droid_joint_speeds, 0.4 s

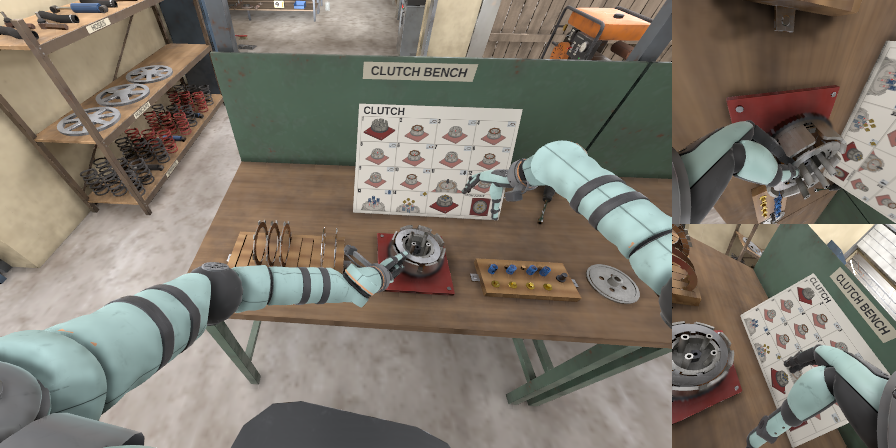R joints 61 40 -49 53 95 -62 -2, 643 -233 217, 0 0 -100, 83 56 0, 81, tips 13 -10 103, 18 89 104, 3 90 105. L joints 49 13 -80 61 -11 -24 -88, 545 -77 90, 78 -61 13, -7 12 99, 0, tips 13 -33 105, 15 -44 104, 6 -38 52. Torso joints 422. Base. Head 11 47. Camera 73 14 704, 66 13 -74, 19 -98 0

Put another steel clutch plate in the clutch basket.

[0.00, 0.00, 0.00, 0.01, 0.00, 0.00, 0.01, 0.00, 0.000, 0.000, 0.000, 0.000, 0.000, 0.000, 0.000, 0.000, 0.000, -0.01, 0.04, -0.01, 0.09, 0.03, -0.05, 0.00, 0.96, -0.001, 0.019, 0.001, -0.003, -0.018, 0.001, 0.000, 0.003, 0.005, 0.000, 0.000, 0.000, 0.000, 0.00, 0.00]
